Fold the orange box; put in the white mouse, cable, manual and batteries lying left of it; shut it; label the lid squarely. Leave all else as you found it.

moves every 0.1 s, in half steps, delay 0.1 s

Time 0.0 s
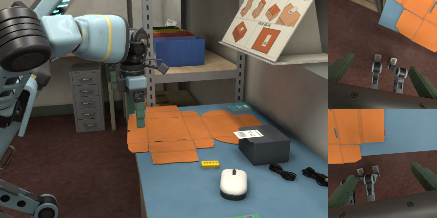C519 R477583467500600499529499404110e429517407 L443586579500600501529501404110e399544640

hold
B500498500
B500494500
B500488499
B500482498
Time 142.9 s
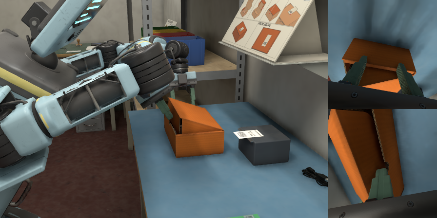C519 R503598506549587506414550490000e489538428 L515600538509593465599496514060e441556591

hold
hold
R491472484498500517500
R481444469494500535500
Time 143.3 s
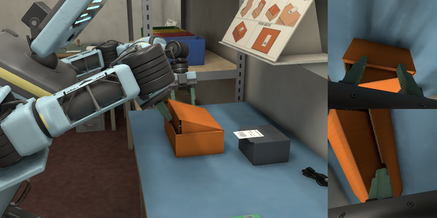C519 R502598505548587506413548489000e489537427 L515600538509593465599496514060e441556591

R504436462494500545500
R532448463493500550500
R560474470493500550500
R569502478494500545500
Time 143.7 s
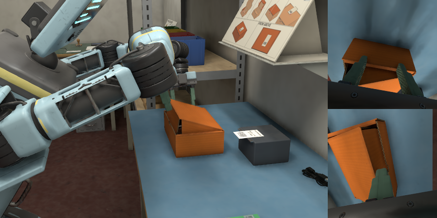C519 R505585497516599502402516488000e491539421 L515600538509593465599496514060e441556591

R542530486497500525500
R507546492499500508500
R490556497
R493556498
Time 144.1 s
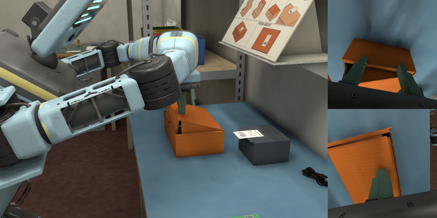C519 R511592494500600500401500488000e493546421 L515600538509593465599496514060e441556591

R497548500
R501536502
R503522500
hold
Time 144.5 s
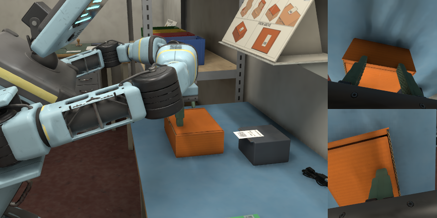C519 R510601494500600500401500488000e494549420 L515600538509593465599496514060e441556591

hold
R504468492e496478491 L502484496
R504436479501500494510e493456480 L504444489507500500481
R503438465503500478509 L515424463516500501500
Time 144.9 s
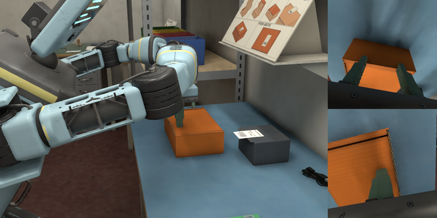C519 R511596493500600500401500488000e493545418 L515598538508594466599497514060e443553590

R504466449505500461511 L522438440525502503465
R509486436506500452500 L533456425530504507500
R509492430508500451512 L536462422532504509473
R508492428506498452500 L535462421530502507500
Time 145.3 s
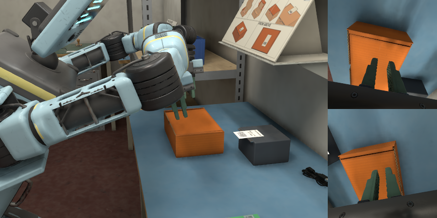C519 R512589481530595504405530488020e492537401 L521585525504599483599498512013e456542570

R509492433505498451505 L530466427529502505500
R519496445506500452500 L518480454518502504500
R533504457506500452500
R553514480506500452500e500512480
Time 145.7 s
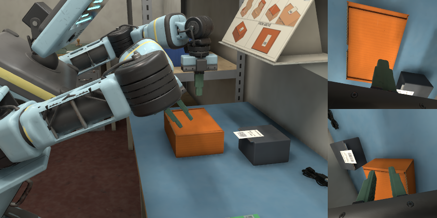C519 R515588468562578509423563490026e489536387 L526579512500600500599500510000e462538552

R567520499506500452500
R578526506506500455500
R581532511507500460500
R585536513504500469500e516538521
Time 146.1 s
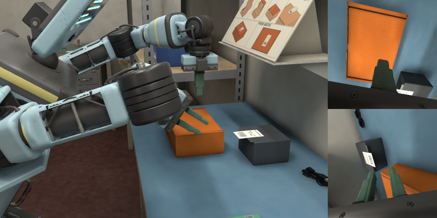C519 R530593467585552511448585494026e492543388 L526579513500600500599500510000e462538553

R584538514503500480500 L500500500
R554526509
R520510503500500497500
hold
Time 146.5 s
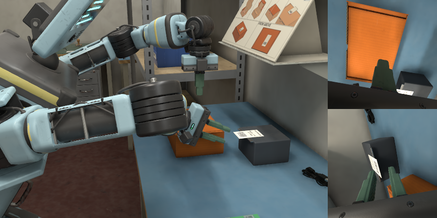C519 R544599469590541512459591495026e494548391 L526579513500600500599500510000e462538553

hold
hold
hold
L502502499
L503502500
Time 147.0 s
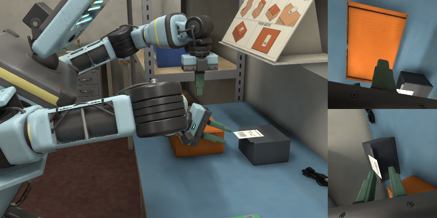C519 R544599469591541512460591495026e494548391 L526579513500600500599500510000e462538553

hold
hold
hold
R512502503
R526502505
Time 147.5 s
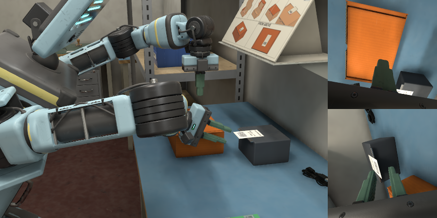C519 R544599469591541512460591495026e494549391 L526579513500600500599500510000e462538552

R532502506
R531502504500500500497
R531502504500500500497
R528502504
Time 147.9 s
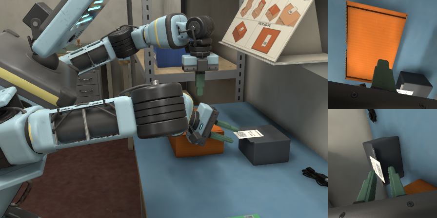C519 R551599470591541512459591495023e494550392 L526579513500600500599500510000e462538552

R517502502
hold
hold
R500500500500500500477
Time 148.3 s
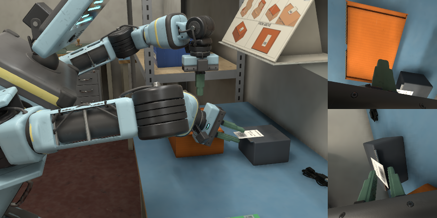C519 R554600470590541512459591495023e495550393 L526579513500600500599500510000e462538552

hold
hold
hold
hold
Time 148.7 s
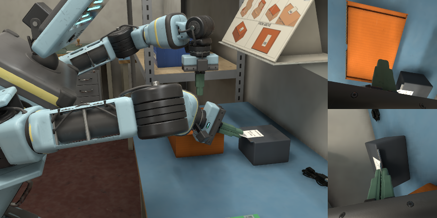C519 R554599470591540512460592495000e495550393 L526579513500600500599500510000e462538552

hold
R497496500
R494482499e495478496
R489460498
